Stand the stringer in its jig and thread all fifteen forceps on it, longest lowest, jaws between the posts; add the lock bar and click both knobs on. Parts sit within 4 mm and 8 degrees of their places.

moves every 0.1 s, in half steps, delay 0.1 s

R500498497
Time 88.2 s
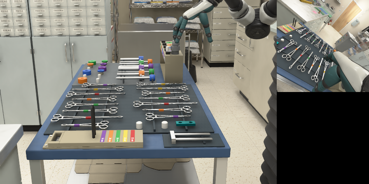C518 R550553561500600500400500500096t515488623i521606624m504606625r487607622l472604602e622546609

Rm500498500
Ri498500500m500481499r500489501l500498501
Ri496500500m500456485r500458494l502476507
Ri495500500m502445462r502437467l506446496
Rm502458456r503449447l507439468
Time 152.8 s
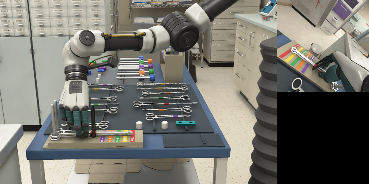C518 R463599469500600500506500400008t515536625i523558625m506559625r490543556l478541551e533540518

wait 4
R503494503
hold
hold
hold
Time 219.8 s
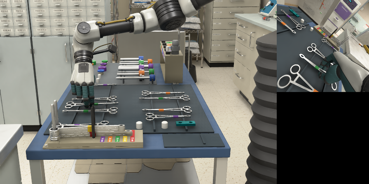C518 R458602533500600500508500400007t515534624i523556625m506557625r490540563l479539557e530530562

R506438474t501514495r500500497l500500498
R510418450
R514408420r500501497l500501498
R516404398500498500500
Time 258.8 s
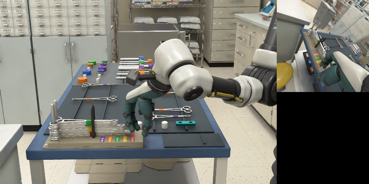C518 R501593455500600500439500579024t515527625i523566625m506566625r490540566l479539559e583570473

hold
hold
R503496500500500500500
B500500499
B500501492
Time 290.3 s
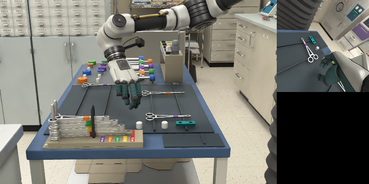C518 R495593510500600500546500411024t515527624i523566625m506567625r490540566l478539559e554529550

B500499435
B501499428
B501499426
B500499428
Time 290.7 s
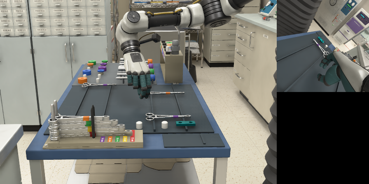C518 R503593533500600500531499405024t515527624i523566625m506567625r490540566l478539559e569529564

B500499435
B500499444
B500500458
B500500475
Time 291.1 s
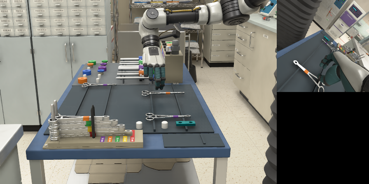C518 R520593559500600499512499401024t515527624i523566625m506567625r490540566l478539559e589529575

hold
hold
hold
hold
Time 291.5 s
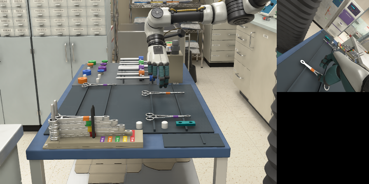C518 R522593562500600500509500400024t515527624i523566625m506567625r490540566l478539559e594529577

hold
hold
hold
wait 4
R504500499
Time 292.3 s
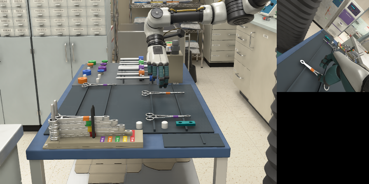C518 R522593562500600500509500400024t515527624i523566625m506567625r490540566l478539559e594529577

R506508500
R507520502500502500500
R505530503
R505534503
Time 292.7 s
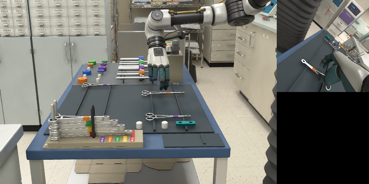C518 R523596562500600499508499400024t515527624i523566625m506567625r490540566l478539559e594530576

R503530500
R502520499
R502510499
R502502499
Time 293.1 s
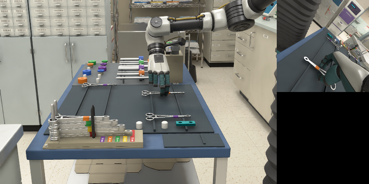C518 R523602563500600499508499400024t515527624i523566625m506567625r490540566l478539559e593534574

hold
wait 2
Rt500505500i500497500m500495500
hold
Rt500505500i500496500m500495500
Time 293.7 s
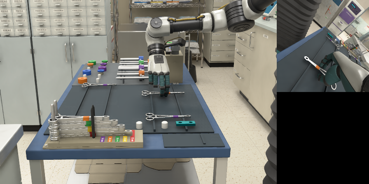C518 R523602563500600499508499400022t515528624i523565625m506566625r490540566l478539559e593535573

Rt500504500i500496500m500495500
Rt500504500i500496500m500495500
Rt500504500i500496500m500495500
Rt499500500i500496500m500499500
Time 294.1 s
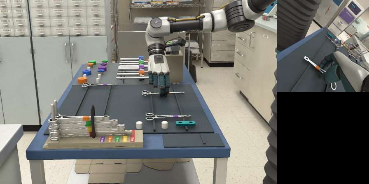C518 R523602563500600499508499400011t515534624i523560625m506559625r490540566l478539559e593535573

Ri500496501
Rt500502499i500499500m500499499
Rt501509498i500499499m500496499
Rt501515496i499497498m499493498r500500497l500500497
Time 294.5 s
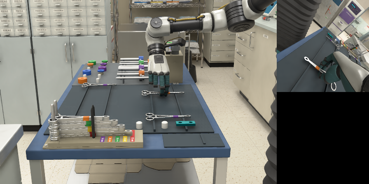C518 R523602563500600499508499400010t515533625i524557626m506558626r490540566l478539559e593535573

Rt502518494i499494497m499491496l501500497
R503494497t501516494i498493497r500500497
R503492497i499492497m500490495r500500497l501501498
R502482499500502500500t501515495l501501498
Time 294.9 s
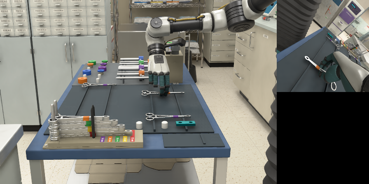C518 R523602563500600499508499400006t516536624i523558625m506558626r490540563l479539557e593534573

R498468501r500500497l500500498
R491450511500508500500m499491496r500500497l500500498
R480436522500514500500
R465428540500526500500i498494498r500501497l500501498
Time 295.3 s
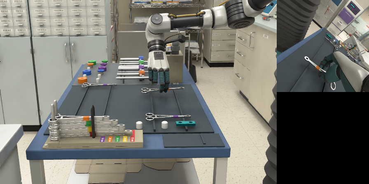C518 R523598563500600499506499400006t515536624i524557625m507557626r490540560l479540554e594531576

R451426554500536500500
R442426565500544500500
R437426569501546502500r499501499l500501499
R441430566503544500500
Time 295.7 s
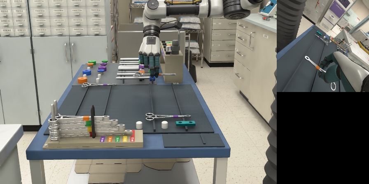C518 R514585573500600499486499401006t516536624i523557625m507557626r490541557l479541552e590524578

R448438557503538500500
R463454539500528500500r500502499
R478470524500518500500
R492484509
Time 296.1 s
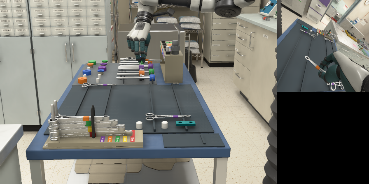C518 R504574584500600499461500408006t516536624i523557625m507557626r490542556l478542551e583521575

R498492501
hold
R503496497501500502500
hold
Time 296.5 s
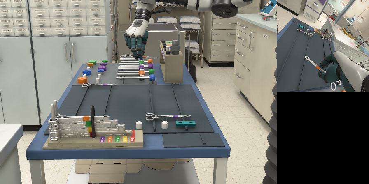C518 R502572586500600499458500409006t516536624i523557625m507557626r490543556l478542551e581521574

hold
B500500501
B500500508
B500500521
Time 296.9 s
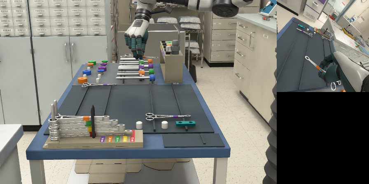C518 R502572586500600500458500409006t516536624i523557625m507557626r490543556l478542551e581521575

B500500537
B500500551
B500501561
B500501570
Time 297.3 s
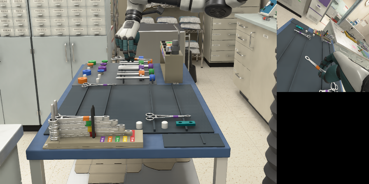C518 R492572573500600500467500406006t516536624i523557625m507557626r490543556l478542551e572521569

B500501575
B500500576
B500500575
B500500569
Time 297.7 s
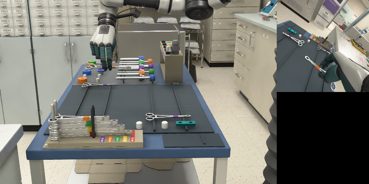C518 R473572541500600500487500401006t516536624i523557625m507557626r490543556l478542551e552521553

B500501558
B500501546
B500501533
Rm499490495 B500500517
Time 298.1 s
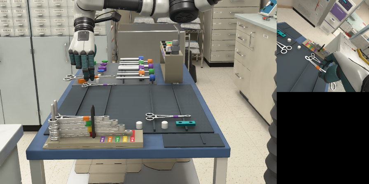C518 R462572511500600500504500400006t516536624i523557625m507558626r490543556l478542551e538521537

hold
hold
hold
hold
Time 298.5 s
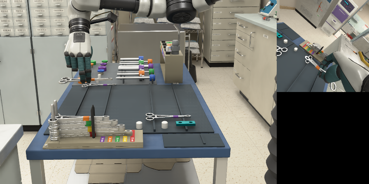C518 R461572506500600500507500400006t516536624i523557625m507557625r490543556l478542551e536521534

hold
hold
hold
hold
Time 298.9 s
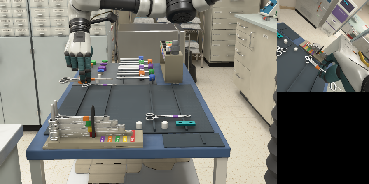C518 R461572506500600500507500400006t516536624i523557625m507557625r490543556l478542551e536521534

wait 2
R505496493
R504496486
R504492465
R503490442500498500500
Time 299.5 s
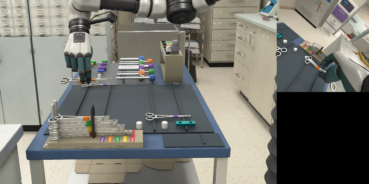C518 R461572505500600500507500400006t516536624i523557625m507557625r490543556l478542551e536521534

R504486418
R503486401500496500500
R502484394
R503486392500496500500
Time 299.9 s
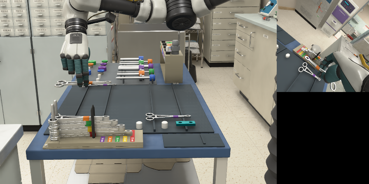C518 R461571492500600500508500400006t516536624i523557625m507557625r490543556l478542551e535525528

R503494401
R503504414
R502528438
R505548462
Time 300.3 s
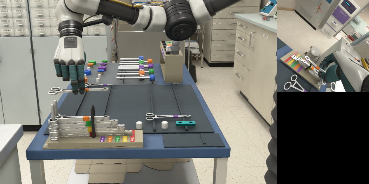C518 R461571472501600500510500401006t516536624i523557625m507557625r490543556l478542551e532531515

R504564483
R505564496
R504552502t500515495i500494498
R504534502
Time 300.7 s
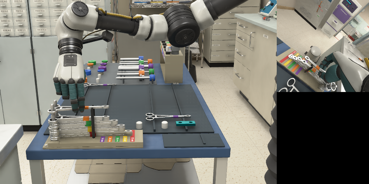C518 R461581469501600500510500400006t516536624i523557625m507557625r490543556l478542551e533534508

R503516500
R504506499
hold
hold
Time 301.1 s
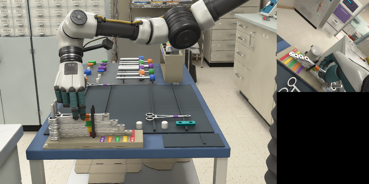C518 R461587469501600500510500400006t515536624i524557625m507557625r490543556l478542551e533535507

R503494500500498500500
hold
hold
R506496500
hold
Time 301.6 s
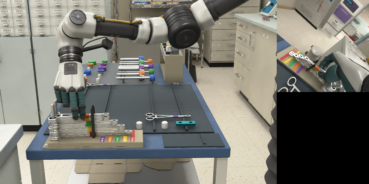C518 R461586469501600500511500401006t515536624i524557625m507557625r490543556l478542551e533535506

hold
Rt500508498i499497499m499495498
R503496497t501500500i500499500m500499500
Rt500498500i500502500m500502500
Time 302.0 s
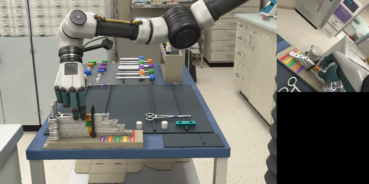C518 R461587469501600500511500401007t515535624i524557625m507557625r490543556l478542551e533535506

R504494499t500496500i500504500m500504500
R504490502t499493500i500509500m500509500r500499502l500499501
R504484502t499493499i500507500r500496504l500500503
R503466500500502500500t500496500m500505500r500499505l500499503
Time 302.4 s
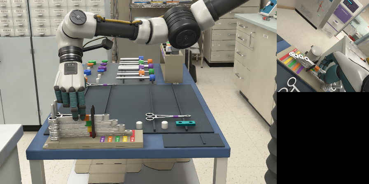C518 R461586469501600500511500401016t515531625i524561625m506562626r490543556l478542551e533535506

R503450500500506500500r500499503l501497504
R504442505500520500500r500501504l501498505
R503448510500536500500
R503468516500556500500r500501503
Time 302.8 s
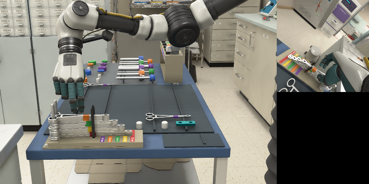C518 R461579469501600500506500400025t515527625i524566625m506567626r490541561l479539556e534534510

R501490517500570500500r500500502l500500502
R503506516500578500500
R502512514500582500500r500499501
R502514514500582500500r500499501
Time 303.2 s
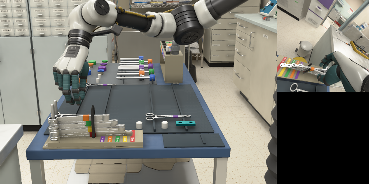C518 R461576472501600500466500406024t515527625i524566625m506567626r490541565l478539559e540536526

R500514516500582500500
R500514516500582500500
R501516517500582500500
R501516517500586500500
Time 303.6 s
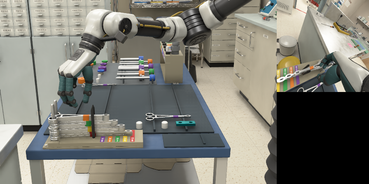C518 R460579475501600500428500431024t515527625i524566625m506567626r490540566l478539560e546539533

R500518518501588502500
R499516517501590502500
R499516517503590500500
R500516518502592499500
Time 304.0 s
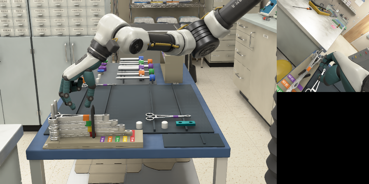C518 R460583479500600499401500485024t515527625i524566625m506567626r490540566l478539560e551548526

R500518518502592499500
R500518518502592499500
R500518518503590500500
R500518518503590500500
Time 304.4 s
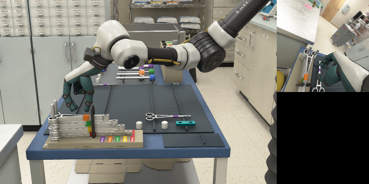C518 R459587482500600499409500542024t515527625i524566625m506567626r490540566l478539560e552555510

R501518517502590499500
R501516517502590499500
R501514517502588499500
R500512516502578499500
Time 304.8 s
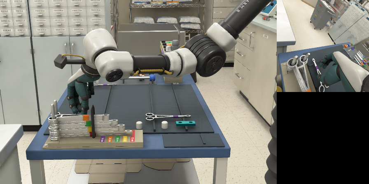C518 R459591486500600499447500585024t515527625i524566625m506567626r490540566l478539560e548553495

R502508514500564500500
R503504510501542502500
R504502505501524502500
R504498502500510500500
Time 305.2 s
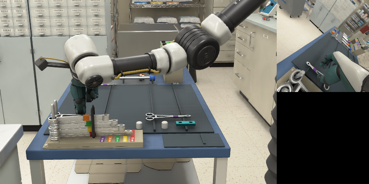C518 R459593489500600500487500599024t515527625i524566625m506567626r490540566l478539560e541545485

hold
hold
hold
R503500500
R504506499
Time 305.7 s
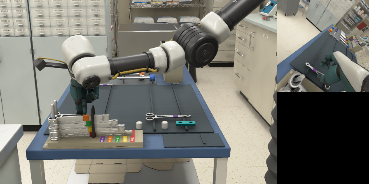C518 R459593489500600500492500600024t515527625i524566625m506567626r490540566l478539560e540544483

R504520499
R504530502
R504534502
R504530502
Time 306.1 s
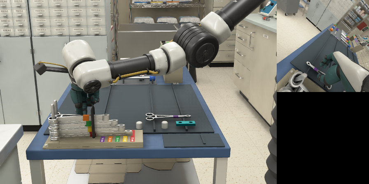C518 R459597489500600500492500600024t515527625i524566625m506567626r490540566l478539560e540544483

R503518500
R503508500
hold
hold
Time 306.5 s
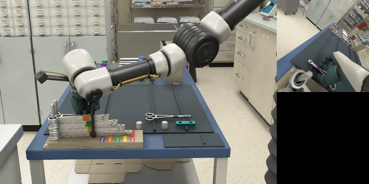C518 R459602489500600500492500600024t515527625i524566625m506567626r490540566l478539560e540543481

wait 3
R504496502
hold
hold
Rt500506500i500496501m500494500
hold
Rt500506500i500495500m500494500
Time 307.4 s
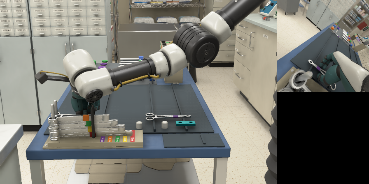C518 R459602489500600500492500600020t515529625i524564626m506564626r490540566l478539560e540544481

Rt500506500i499493500m500494500
Rt500505500i500493500m500494500
Rt500506500i500494500m500494500
Rt500503499i500497499m500498499
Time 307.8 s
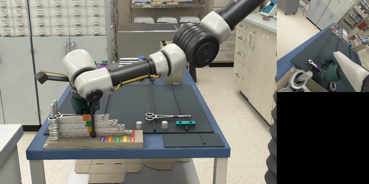C518 R459602489500600500492500600008t515534625i524557626m507558626r490540566l478539560e540543481

Rt500510496i499496498m499496497r500500499l501500499
Rt501516494i498494497m499494496r500500497l501500497
Rt502519493i498492497m499492496
R504492499t502517494r500500497l501500497
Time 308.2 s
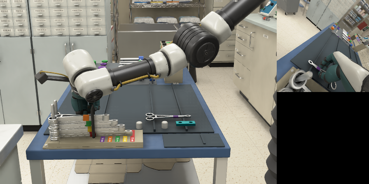C518 R459602489500600500492500600006t515536624i524556625m506557626r490540564l479539558e540543481

R504490499r500500497l501500497
R504480499500498500500
R501466502500496500500r500500497l500500498
R495452504500486500500l500500498
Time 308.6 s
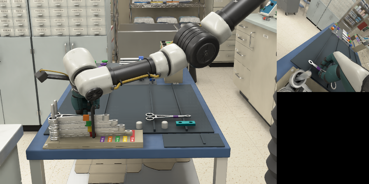C518 R459600489500600500491500600006t515536624i524556626m506557626r490540560l479539555e540544482

R484444506500470500500r500501497l500501498
R474444506500450500500
R464446507500432500500
R461450507500420500500r499501499l500501499
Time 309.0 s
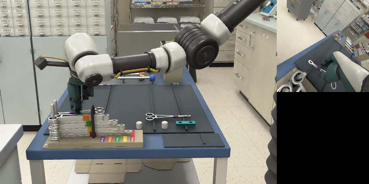C518 R455591490500600500470500595006t515536624i524556626m506557626r490541558l479540553e541546487

R459452504500414500500
R462452501498412501500
R467452499498410501500r500501499l500501499
R475452498498410501500
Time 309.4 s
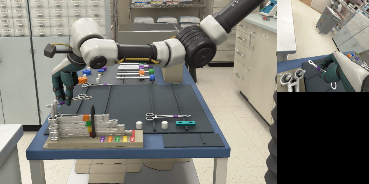C518 R447583490500600500425501566006t515536624i524556626m506557626r490542557l479541552e542548498

R482454497500412500500
R489456496498412501500
R495460497498412501500
R503466500498412501500
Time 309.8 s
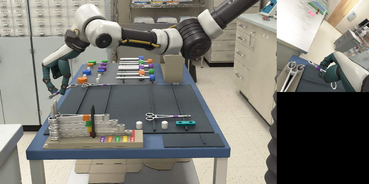C518 R444576490501600500402501521006t515536624i524556626m506557626r490542556l478542551e542545513

R510476502500412500500
R518486506500414500500
R523492509497416500500
R529496515497416500500
